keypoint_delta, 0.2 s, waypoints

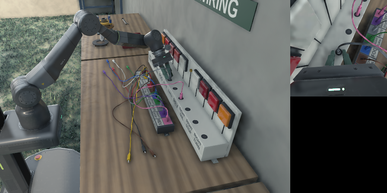R 135 633 1092, 40 81 -43, -73 0 -68, 24. Base. Camera 1520, 0 58 82, 100 0 0

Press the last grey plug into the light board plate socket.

R499497500500501502500501502
